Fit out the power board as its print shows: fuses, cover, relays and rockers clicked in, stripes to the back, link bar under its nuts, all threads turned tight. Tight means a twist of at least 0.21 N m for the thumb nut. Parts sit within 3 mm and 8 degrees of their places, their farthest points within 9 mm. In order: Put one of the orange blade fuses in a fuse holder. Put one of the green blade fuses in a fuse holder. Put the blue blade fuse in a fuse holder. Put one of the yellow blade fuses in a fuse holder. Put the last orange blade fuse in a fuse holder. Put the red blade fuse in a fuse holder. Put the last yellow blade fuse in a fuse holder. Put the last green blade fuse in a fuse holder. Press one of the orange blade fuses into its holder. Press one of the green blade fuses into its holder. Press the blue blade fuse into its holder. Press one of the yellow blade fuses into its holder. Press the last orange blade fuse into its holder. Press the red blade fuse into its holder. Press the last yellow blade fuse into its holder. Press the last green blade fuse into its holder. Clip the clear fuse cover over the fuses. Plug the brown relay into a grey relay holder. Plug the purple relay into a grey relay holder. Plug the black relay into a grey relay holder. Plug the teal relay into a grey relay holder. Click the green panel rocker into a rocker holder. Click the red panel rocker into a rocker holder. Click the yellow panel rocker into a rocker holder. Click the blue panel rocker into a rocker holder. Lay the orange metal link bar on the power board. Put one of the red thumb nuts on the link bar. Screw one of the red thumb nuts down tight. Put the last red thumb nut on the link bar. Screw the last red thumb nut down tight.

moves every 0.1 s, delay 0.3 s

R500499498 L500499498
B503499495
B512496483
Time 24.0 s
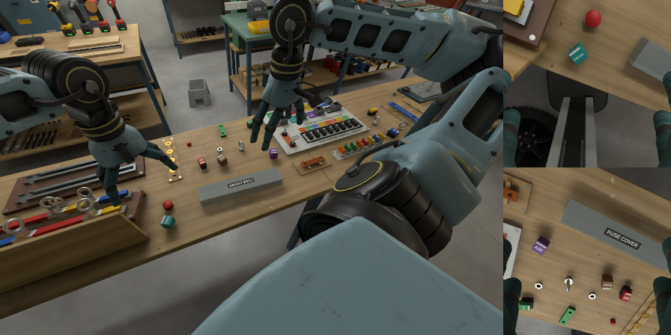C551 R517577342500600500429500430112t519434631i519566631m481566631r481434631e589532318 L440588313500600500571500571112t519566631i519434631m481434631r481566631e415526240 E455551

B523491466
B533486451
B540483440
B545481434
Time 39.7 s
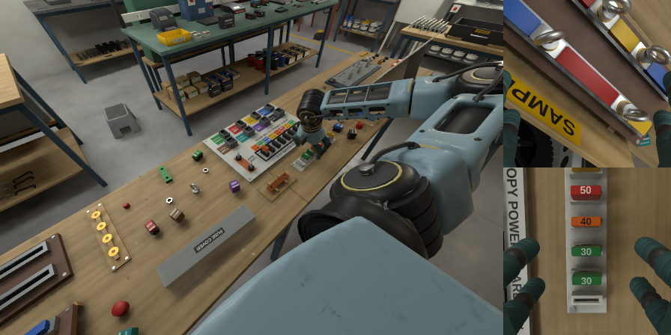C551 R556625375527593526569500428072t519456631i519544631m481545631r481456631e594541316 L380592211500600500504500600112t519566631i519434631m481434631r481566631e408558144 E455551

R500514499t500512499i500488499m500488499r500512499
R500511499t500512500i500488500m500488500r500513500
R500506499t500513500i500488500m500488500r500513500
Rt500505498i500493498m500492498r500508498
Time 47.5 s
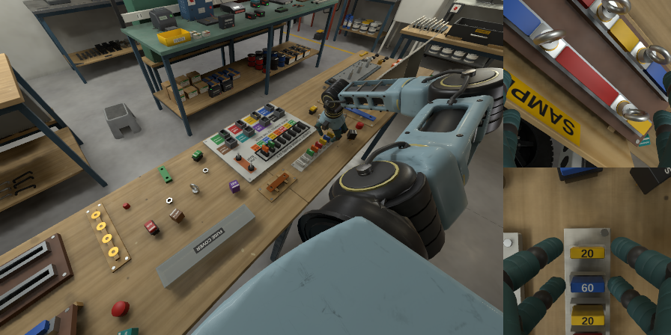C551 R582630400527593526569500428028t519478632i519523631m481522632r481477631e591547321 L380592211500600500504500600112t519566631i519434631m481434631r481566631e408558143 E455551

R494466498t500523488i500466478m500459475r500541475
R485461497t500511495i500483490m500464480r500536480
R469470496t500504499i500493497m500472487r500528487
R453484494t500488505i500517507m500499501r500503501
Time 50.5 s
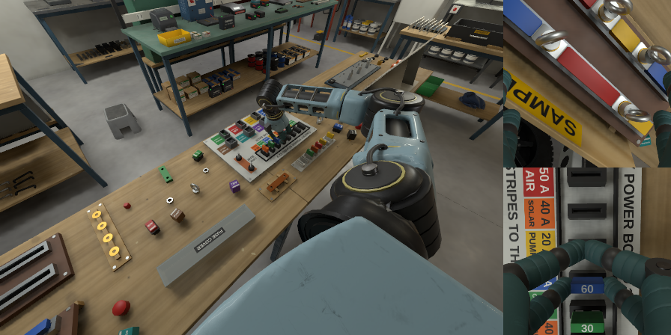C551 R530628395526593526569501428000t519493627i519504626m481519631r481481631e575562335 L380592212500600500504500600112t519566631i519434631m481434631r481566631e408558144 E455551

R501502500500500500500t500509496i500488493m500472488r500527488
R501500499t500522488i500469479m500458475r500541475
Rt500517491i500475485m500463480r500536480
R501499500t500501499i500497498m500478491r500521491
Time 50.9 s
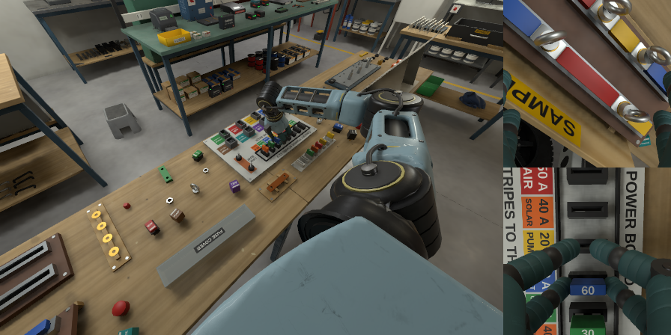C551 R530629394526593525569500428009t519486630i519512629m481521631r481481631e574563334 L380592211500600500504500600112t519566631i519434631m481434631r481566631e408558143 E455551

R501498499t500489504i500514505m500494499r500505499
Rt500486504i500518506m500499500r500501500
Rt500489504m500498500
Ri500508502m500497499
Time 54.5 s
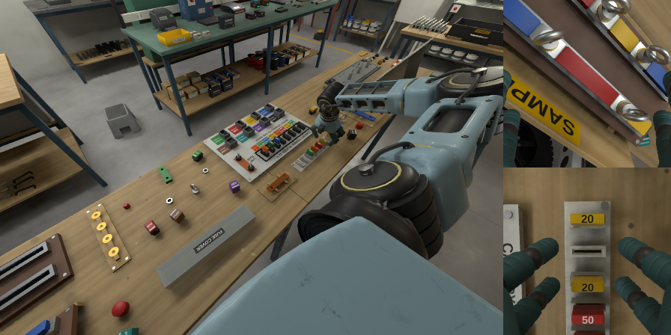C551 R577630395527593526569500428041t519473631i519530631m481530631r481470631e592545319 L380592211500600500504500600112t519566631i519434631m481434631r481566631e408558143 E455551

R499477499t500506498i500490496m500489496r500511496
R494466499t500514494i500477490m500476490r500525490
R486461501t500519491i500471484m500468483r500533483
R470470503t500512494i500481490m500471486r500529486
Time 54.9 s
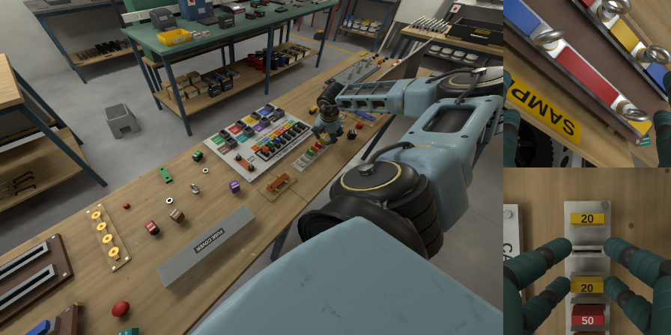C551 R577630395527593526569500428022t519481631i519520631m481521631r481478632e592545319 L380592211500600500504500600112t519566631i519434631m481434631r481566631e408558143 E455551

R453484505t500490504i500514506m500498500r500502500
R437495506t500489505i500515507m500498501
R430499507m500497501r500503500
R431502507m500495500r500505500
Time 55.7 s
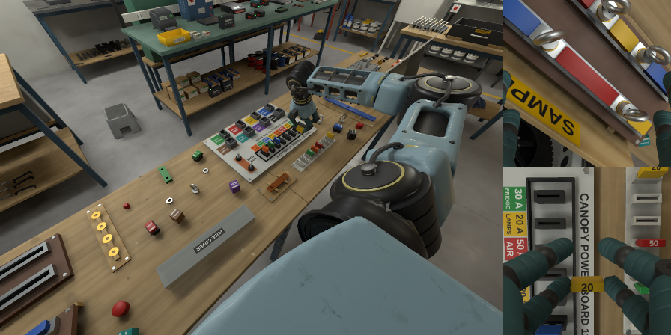C551 R548617398527593526569500428019t519482631i519517631m481521632r481479632e584553328 L380592211500600500504500600112t519566631i519434631m481434631r481566631e408558143 E455551

Rm500492498r500508498
Rm500492497
R501500499m500491497r500509498
Rr500509497
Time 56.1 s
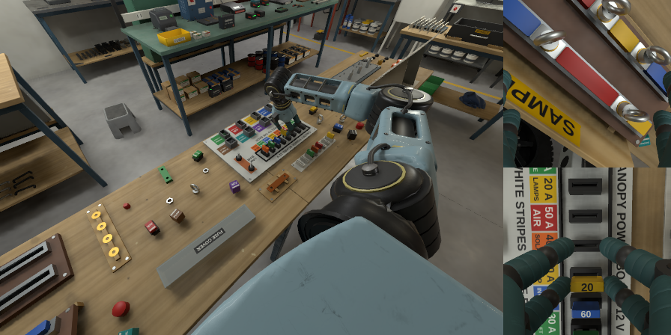C551 R536622400527593526569499428018t519483631i519517631m481521632r481479632e576561333 L381592211500600500504500600112t519566631i519434631m481434631r481566631e408558143 E455551

Rm500491497r500510497
Rt500503500i500497500m500494498r500507498
R502501499t500511496i500484494m500480493r500520493
R502503499500500501500t500523488i500466480m500463479r500537479
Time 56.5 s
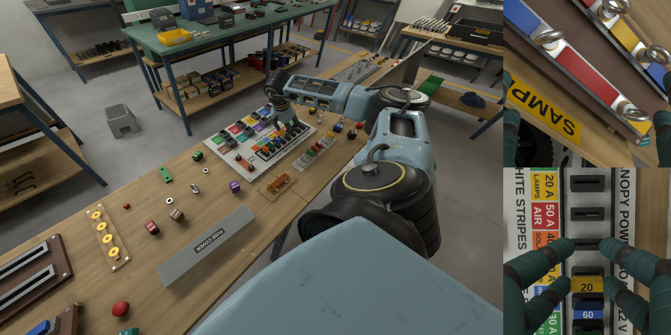C551 R535623400527593526569500428018t519483631i519517631m481520632r481479632e576561333 L380592211500600500504500600112t519566631i519434631m481434631r481566631e408558143 E455551

R502508499t500530479i500457464m500450461r500550461
R501512499t500522484i500468472m500451462r500549462
R501514500t500516490i500476481m500457471r500543471
R501512500t500510494i500483488m500464479r500536479
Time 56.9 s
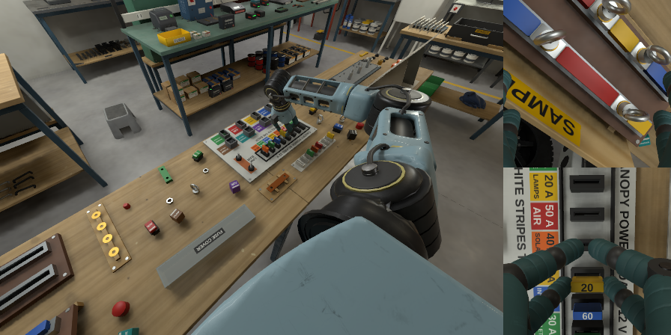C551 R536624400527593526569500428000t519494627i519504626m481519632r481481632e576561333 L380592211500600500504500600112t519566631i519434631m481434631r481566631e408558143 E455551

R501510500t500504498i500491494m500472487r500528487
R501511500t500498500i500500499m500481492r500519492
Rt500492503i500510503m500491497r500509497
Rt500491503i500512504m500493498r500507498
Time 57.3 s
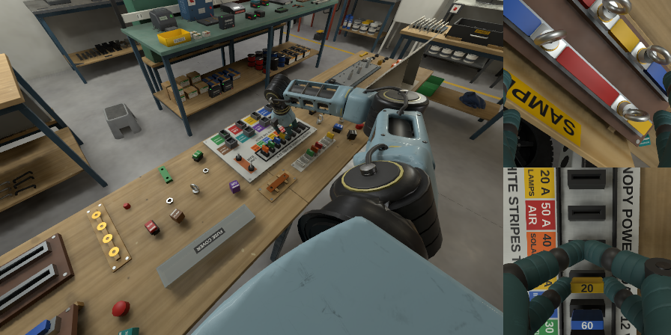C551 R536627400526593526569500428000t519493627i519503626m481519631r481481631e576562334 L380592211500600500504500600112t519566631i519434631m481434631r481566631e408558144 E455551

Rt500501499i500498499m500481493r500519493
Rt500519490i500474483m500461478r500539478
Rt500530480i500460465m500449459r500551459
Ri500467469m500449458r500551458
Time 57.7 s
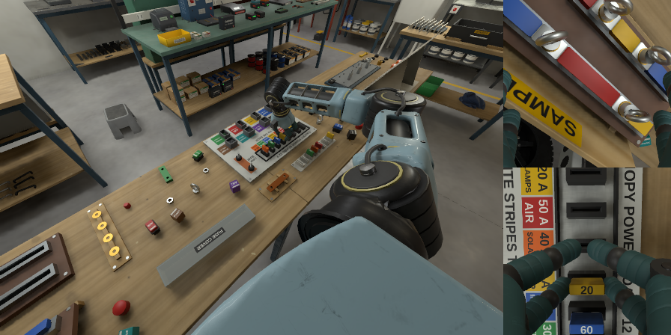C551 R536629400526593526569500428008t519486629i519510628m481520631r481480631e575562334 L380592212500600500504500600112t519566631i519434631m481434631r481566631e408558144 E455551

Rt500517489i500475479m500454468r500546468
R501498500t500502499i500495497m500473488r500527488
Rt500487505i500516506m500495499r500505499
Rt500484506i500521507m500499500r500501500
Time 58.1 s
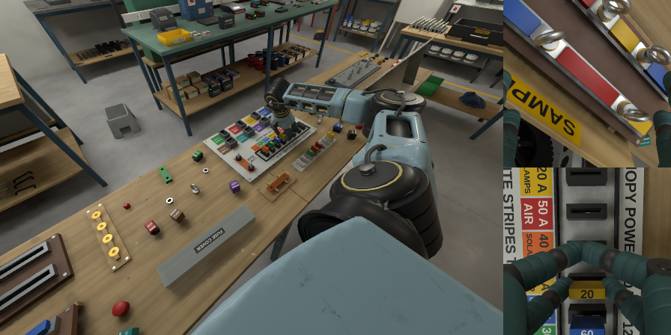C551 R536630400526593526569500428000t519493625i519502624m481519631r481481631e575562334 L380592211500600500504500600112t519566631i519434631m481434631r481566631e408558143 E455551

hold
Rt500495501i500510503m500497499
Ri500503501m500496499r500503499
Rt500496500i500506501m500502499r500497499
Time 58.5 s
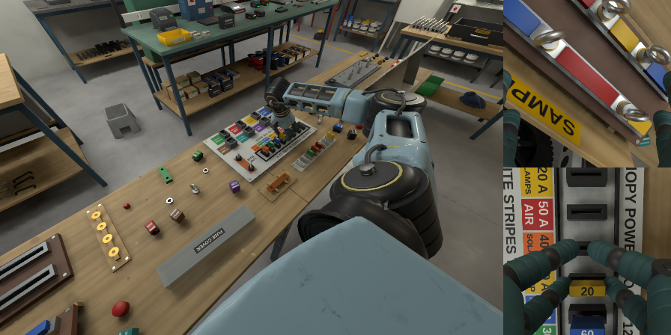C551 R536629400526593526569500428020t519480631i519516629m481521632r481479632e575562333 L380592211500600500504500600112t519566631i519434631m481434631r481566631e408558143 E455551

Rt500484500i500516500m500516499r500483499
R501497499t500477500i500523500m500527498r500472498
R500489499t500482500i500518500m500521499r500479499
R501479498t500491500m500511500r500490500
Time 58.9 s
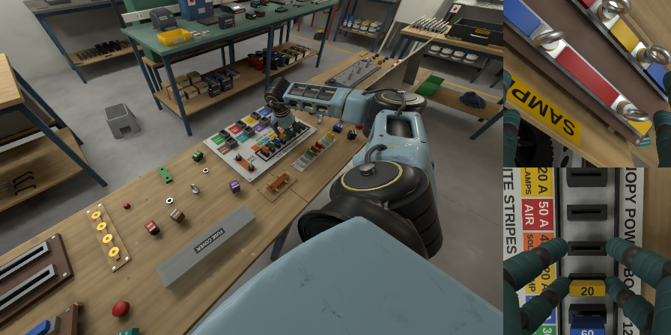C551 R536629400526593526569500428033t519475631i519524631m481523631r481478631e575562333 L380592211500600500504500600112t519566631i519434631m481434631r481566631e408558143 E455551

R506472496t500498500m500502500
R514469492i500501500
R530476484t500501500
R547487477
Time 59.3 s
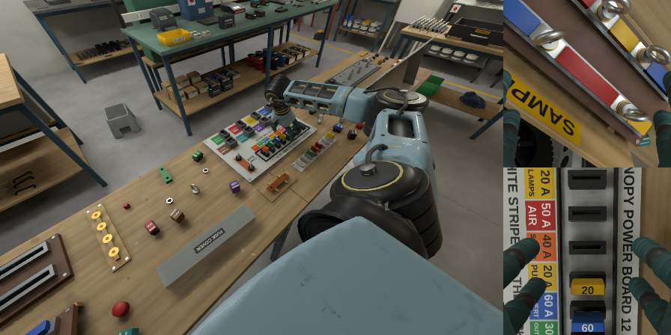C551 R536625400526593526569500428072t519455631i519544631m481545631r481455631e577560333 L380592211500600500504500600112t519566631i519434631m481434631r481566631e408558143 E455551

R559497471e537462466
R562501469e534464462
R552510473e524471468
R538521480e513484481
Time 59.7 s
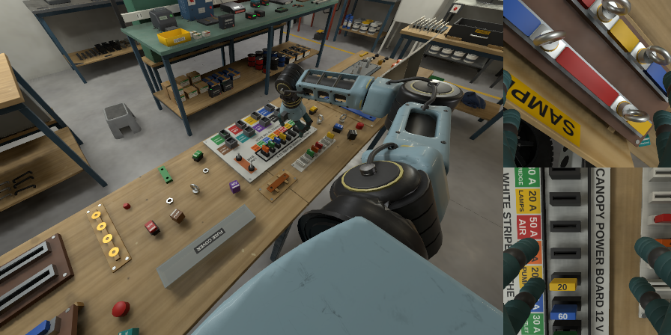C551 R545618395526593526570501428072t519456631i519544631m481544631r481456631e585553328 L381592211500600500504500600112t519566631i519434631m481434631r481566631e408558143 E455551

R521523488499501499500e504493493
R509516495
R503508498
R501502499500500500500
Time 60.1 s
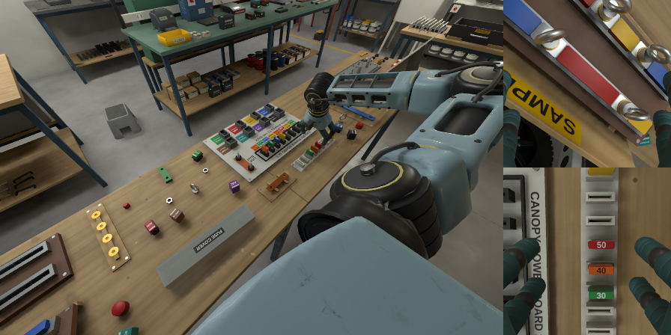C551 R564621387526593526570501428072t519456631i519544631m481544631r481456631e594542317 L380592212500600500504500600112t519566631i519434631m481434631r481566631e408558144 E455551

hold
hold
hold
R500505499t500503500i500497500m500496500r500503500
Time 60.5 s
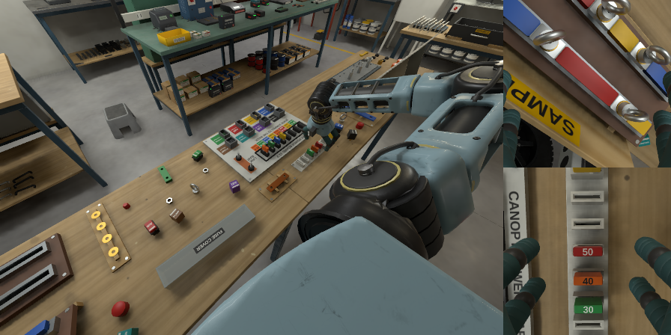C551 R566625385527593526569500428072t519456631i519544631m481544631r481456631e594541316 L380592211500600500504500600112t519566631i519434631m481434631r481566631e408558143 E455551

R500510499t500511500i500488500m500487500r500512500
R500514499t500511500
R500513500t500511500i500488500m500488500r500512500
R500509500t500512500i500488500m500488500r500512500
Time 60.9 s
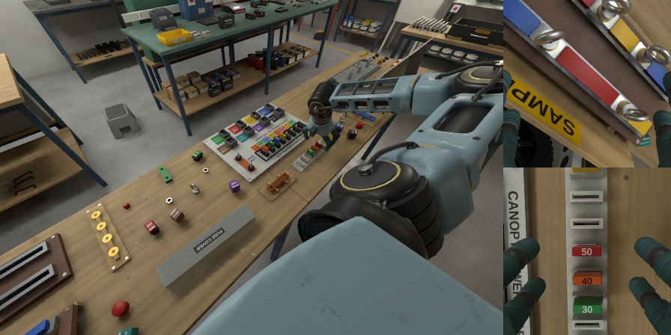C551 R566625385527593526569500428071t519457631i519544631m481544631r481456631e594541316 L380592211500600500504500600112t519566631i519434631m481434631r481566631e408558143 E455551

R500504499t500512500i500488500m500488500r500512500
Rt500512500i500487500m500488500r500512500
R501498498t500510497i500485496m500486496r500515496
R501489499t500504500i500495500m500496500r500505500
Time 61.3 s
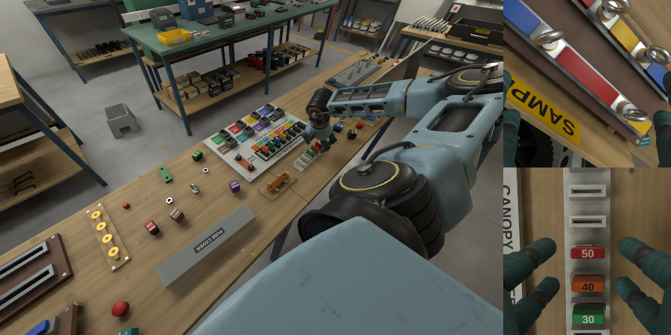C551 R566630385527593526569500428043t519471632i519530631m481529631r481470631e593543318 L380592211500600500504500600112t519566631i519434631m481434631r481566631e408558143 E455551

R500478500t500510496i500485494m500484494r500517494
R495466503t500519491i500473485m500468484r500533483
R489460508t500521489i500470482m500463480r500537479
R477469519t500490504i500512505m500498500r500502500
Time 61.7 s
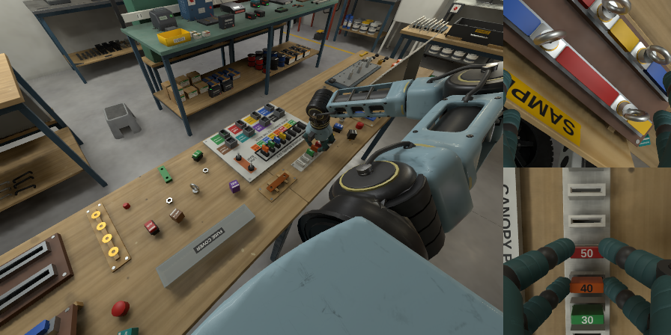C551 R566629385527593526569500428016t519484630i519516630m481520631r481479631e593543318 L380592211500600500504500600112t519566631i519434631m481434631r481566631e408558143 E455551

R465483530t500489505m500497501r500502501
R455495539t500490504i500514505r500503500
R451502541i500508503r500505500
R458512534i500503501m500494499r500506499
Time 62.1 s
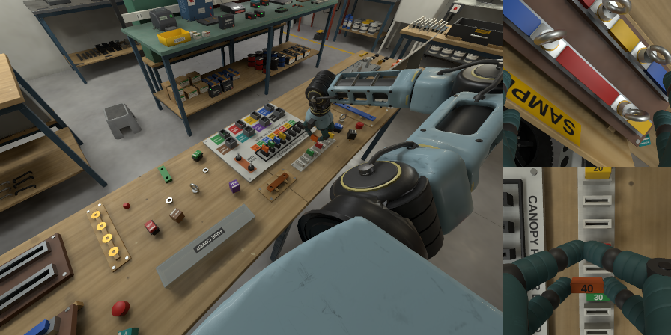C551 R562617389527593526569500428000t519492627i519504625m481520631r481480631e593542318 L380592212500600500504500600112t519566631i519434631m481434631r481566631e408558144 E455551

R468519524r500507498
R482517513m500493498
R493511505r500508497
Rm500492497
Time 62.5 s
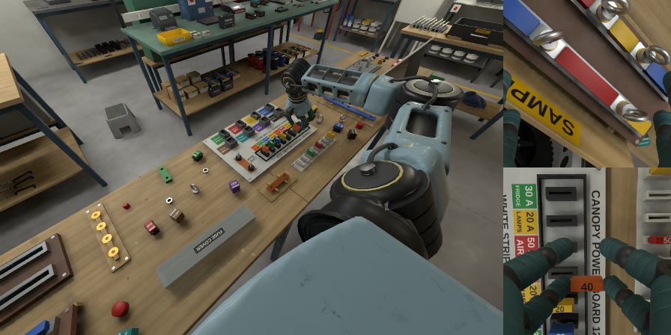C551 R546617402527593525569499428019t519482631i519517631m481521633r481479632e581556330 L380592211500600500504500600112t519566631i519434631m481434631r481566631e408558143 E455551

Rr500508497
Rm500491496r500509497
hold
Rm500490497r500510497
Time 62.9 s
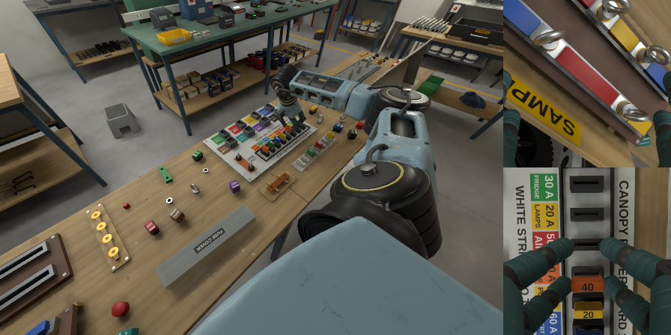C551 R542622406527593525569500428019t519482631i519517631m481521632r481480632e576561333 L381592211500600500504500600112t519566631i519434631m481434631r481566631e408558143 E455551

hold
R500500499t500505500i500495500m500496499r500504499
R501502499500500501500m500498499r500502499
R501504499t500505500m500499499
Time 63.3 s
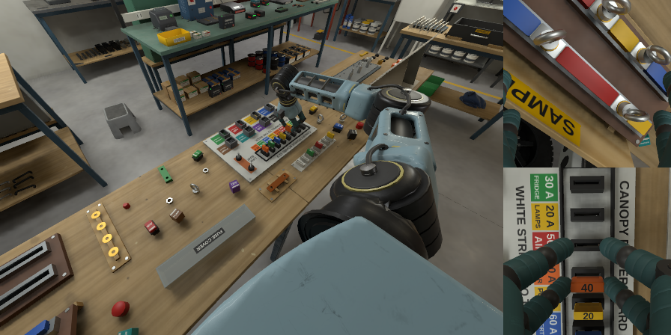C551 R542622406527593526569500428019t519482631i519517631m481520631r481480632e576561333 L380592211500600500504500600112t519566631i519434631m481434631r481566631e408558143 E455551

R501508499t500504498i500492497m500488496r500512496
R501512499t500514492i500476487m500470487r500530486
R501513500t500524485i500464474m500457473r500543473
R501512500t500523485i500467473m500453467r500546467
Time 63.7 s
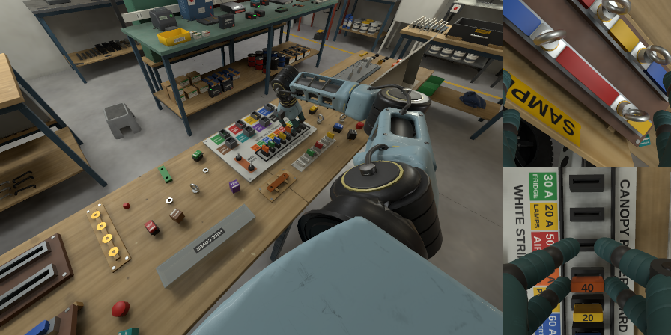C551 R542623406527593526569500428009t519487631i519513631m481521631r481479631e576561333 L380592211500600500504500600112t519566631i519434631m481434631r481566631e408558143 E455551

R501510500t500516490i500476482m500460475r500540475
R501511500t500509494i500485489m500468483r500533483
Rt500503498i500493495m500476490r500524490
Rt500497501i500502500m500485495r500515495
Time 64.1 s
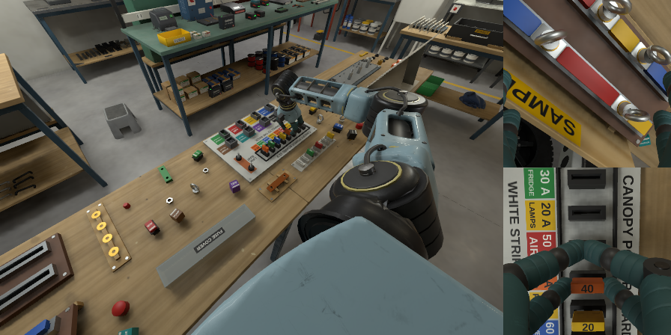C551 R542627406526593526569501428000t519493627i519503626m481519631r481481631e575562334 L380592212500600500504500600112t519566631i519434631m481434631r481566631e408558144 E455551

Rt500491503i500511504m500495499r500506499
Rt500492503m500494499
Rt500504498i500495497m500480493r500520492
Rt500517492i500477486m500466483r500534483
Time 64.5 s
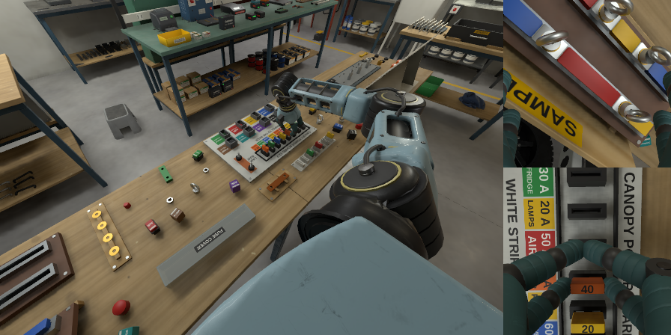C551 R542628406526593526569500428001t519489628i519506627m481520631r481480631e575563334 L380592212500600500504500600112t519566631i519434631m481434631r481566631e408558144 E455551

R501499498t500513494i500482490m500470487r500529487
R500497498t500498501i500502501m500484495r500515495
R500496499t500489504i500515505m500496499r500503499
Rt500487504i500517506m500499500r500501500
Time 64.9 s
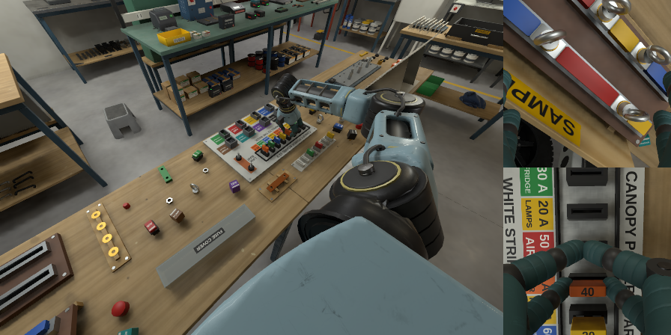C551 R542629406526593526569500428000t519492626i519503625m481520631r481481631e575563334 L380592211500600500504500600112t519566631i519434631m481434631r481566631e408558143 E455551

Rt500491503m500498500
Ri500507502m500497499r500503499
Ri500502501m500496499r500504499
Rt500501500m500495499
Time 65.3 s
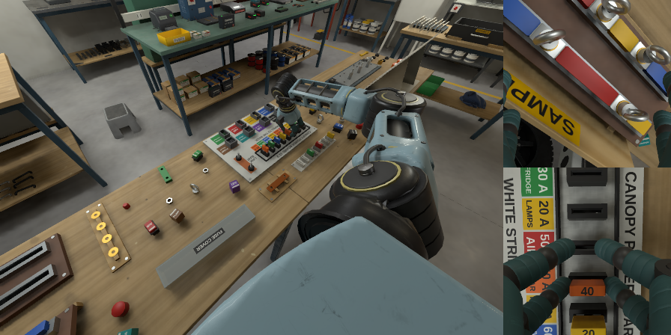C551 R542629406526593526569500428021t519481631i519518630m481522632r481479632e575562333 L380592211500600500504500600112t519566631i519434631m481434631r481566631e408558143 E455551

Rt500493500i500507500m500503499r500497499
Rt500482500i500519500m500517499r500483499
R500496499t500477500i500524500m500526498r500473498
R500487499i500518500m500520499r500479499
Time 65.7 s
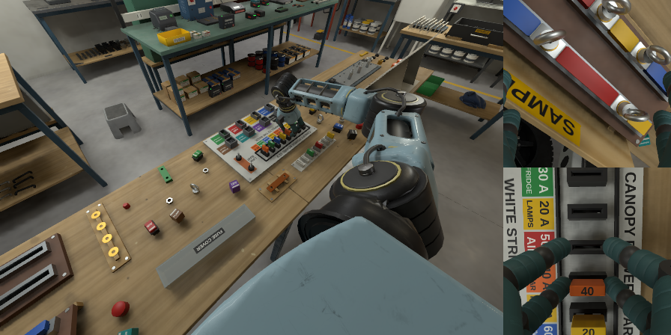C551 R542628406526593526569500428026t519479631i519521631m481522632r481479632e575563333 L380592211500600500504500600112t519566631i519434631m481434631r481566631e408558143 E455551

R502478499m500510500r500489500
R508471495r500498500
R517471490
R533480481
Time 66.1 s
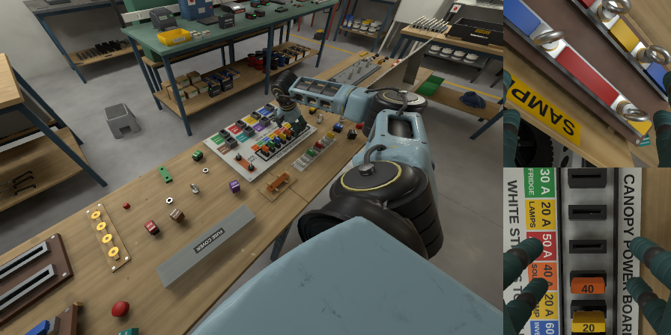C551 R542626406526593526569500428068t519457631i519542632m481543631r481456631e575562333 L380592211500600500504500600112t519566631i519434631m481434631r481566631e408558143 E455551

R548491474
R559499469e536462467
R560503468500500499500e531464465
R549513473e521473472
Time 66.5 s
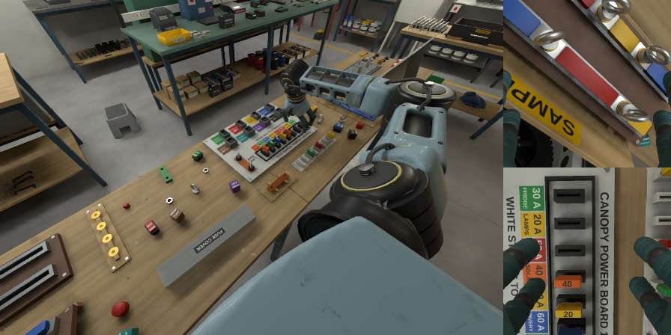C551 R552617401526593526569501428072t519456631i519544631m481544631r481456631e585552327 L381592211500600500504500600112t519566631i519434631m481434631r481566631e408558143 E455551

R534522480e510485485
R517521490
R507514496
hold
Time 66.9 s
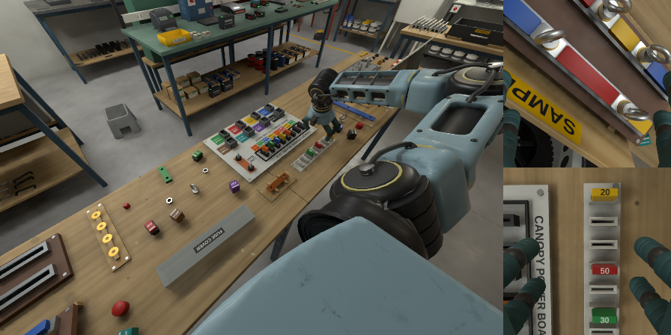C551 R569621392527592527569500428072t519456631i519544631m481544631r481456631e593542317 L380592212500600500504500600112t519566631i519434631m481434631r481566631e408558144 E455551

hold
hold
R500504499t500506500i500495500m500494500r500507501
R500509499t500512500i500489500m500488500r500513501
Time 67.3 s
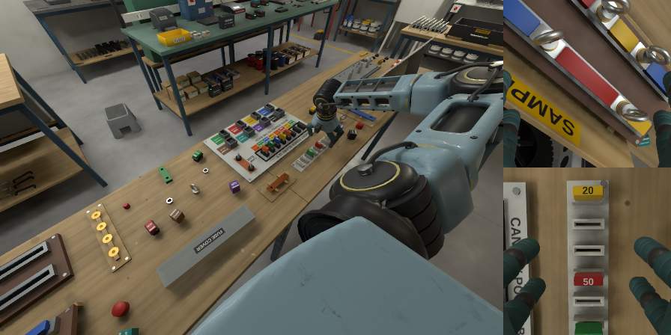C551 R571625390527593526569500428072t519456631i519544631m481544631r481456631e593542317 L380592211500600500504500600112t519566631i519434631m481434631r481566631e408558143 E455551

R500513499t500512500i500489500m500488500r500512500
R500513499t500512500i500489500m500488500r500512500
R500509499t500512500i500488500m500488500r500512500
Rt500512500i500488500m500488500r500512500
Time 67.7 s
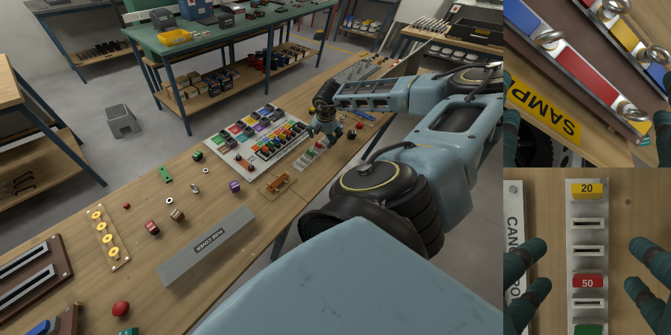C551 R571627390527593526569500428057t519464631i519538632m481537631r481464632e593543318 L380592211500600500504500600112t519566631i519434631m481434631r481566631e408558143 E455551

Rt500505500i500488500m500489500r500508500
R501498498t500505500i500494500m500494500r500506500
R501489498t500501499i500498499m500498499r500502499
R500478500t500508497i500490496m500489496r500512496
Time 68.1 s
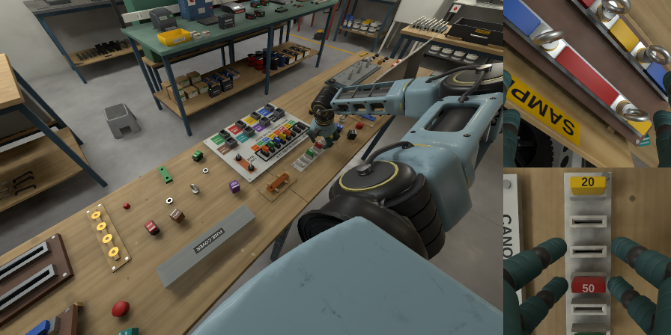C551 R571630390527593526569500428030t519479631i519525632m481524631r481477631e592544319 L380592211500600500504500600112t519566631i519434631m481434631r481566631e408558143 E455551

R496466503t500514494i500479490m500477490r500523490
R489461509t500520491i500470484m500467483r500533483
R477469520t500516492i500475486m500466481r500534481
R465483531t500506497i500490495m500471486r500529486
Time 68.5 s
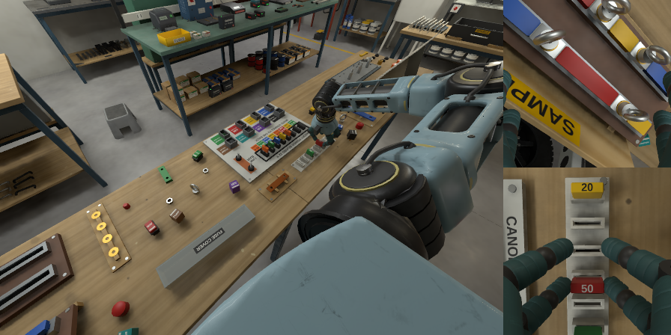C551 R571626390527593526569500428015t519484629i519516630m481520631r481480631e593542317 L380592211500600500504500600112t519566631i519434631m481434631r481566631e408558143 E455551

R456495540t500489505i500515507m500498501r500502501
R453502543i500516507
R459512536i500514506m500496501r500503501
R470520525r500505500
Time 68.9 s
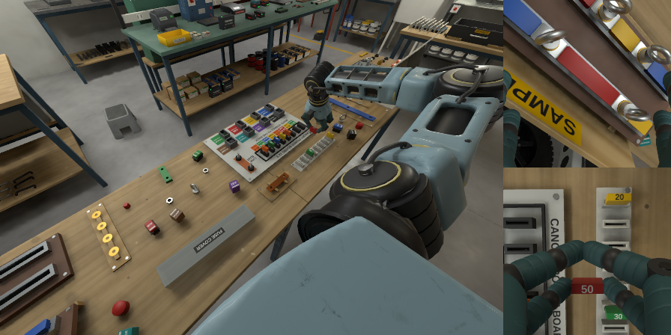C551 R562616399527593526569500428000t519492626i519504625m481520630r481481631e590545321 L380592212500600500504500600112t519566631i519434631m481434631r481566631e408558144 E455551

R483518513501500500500i500502501m500494499r500506499
R493511505
Rm500493498r500507498
hold
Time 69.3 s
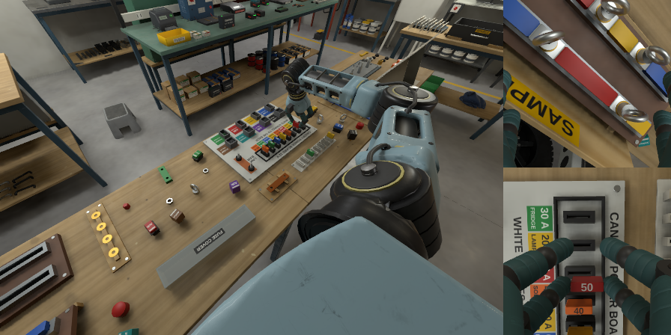C551 R549621410527593525569499428020t519482631i519518631m481521633r481479633e577559332 L381592211500600500504500600112t519566631i519434631m481434631r481566631e408558143 E455551

Rm500492497r500508497
hold
Rm500491497r500509497
Rt500502500i500497499m500492497r500508497
R501500498t500504501i500494500m500496499r500504499
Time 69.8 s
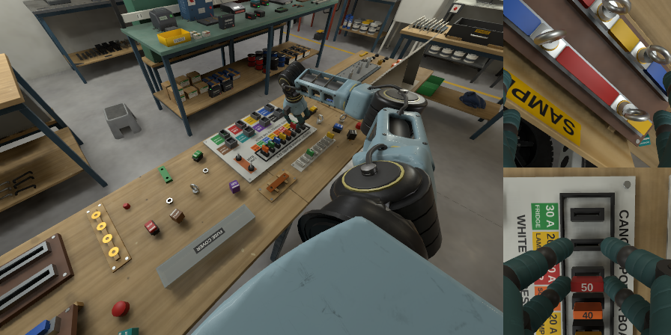C551 R548623412527593526569500428020t519482631i519518631m481520632r481479632e575562334 L380592211500600500504500600112t519566631i519434631m481434631r481566631e408558143 E455551

R501502498500499500500t500504500m500497499r500503499
R501506499t500501500i500499500m500496499r500504499
R500511499t500509495i500485493m500480492r500520492
R501513499t500520489i500471482m500464481r500536481
R501513500t500527482i500461468m500453466r500547466
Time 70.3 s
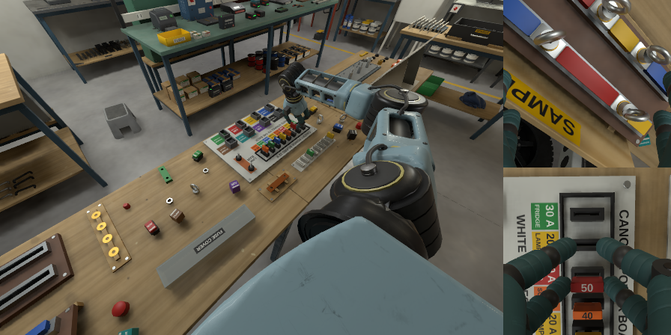C551 R548623411527593526569500428013t519485631i519514631m481521632r481479632e575562334 L380592211500600500504500600112t519566631i519434631m481434631r481566631e408558143 E455551

R501511500t500522485i500468472m500452464r500548464
R501510499t500516490i500476481m500458473r500542473
R501508499t500509494i500484488m500465481r500535481
Rt500503498i500492494m500473488r500527488
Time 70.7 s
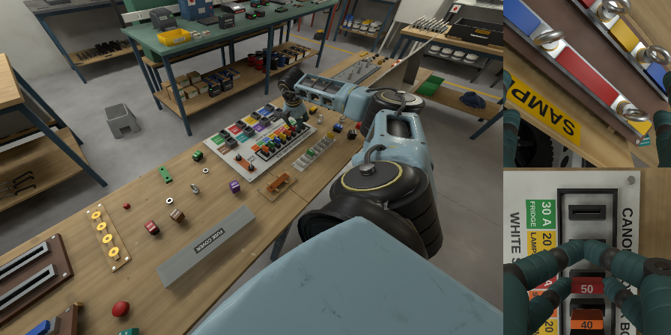C551 R548627412527593526570500428000t519493627i519503626m481519631r481481631e574563334 L380592211500600500504500600112t519566631i519434631m481434631r481566631e408558143 E455551

Rt500497501i500501500m500482494r500517494
R502504500t500491503i500511504m500492498r500507498
Rt500491503i500512504m500493498r500506498
Rt500503499i500496498m500479492r500521492
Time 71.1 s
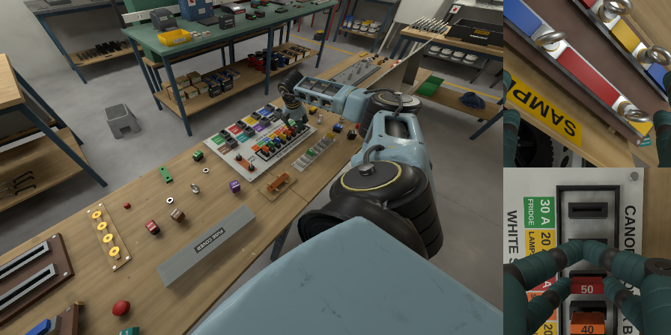C551 R548629412527593526570500428000t519492626i519503625m481519631r481481631e574563335 L380592212500600500504500600112t519566631i519434631m481434631r481566631e408558144 E455551

Rt500511496i500486493m500474489r500527489
R501499499t500507498i500492497m500481493r500520493
R500498499t500494503i500508504m500493498r500508498
Rt500489504i500516506m500499500r500502500
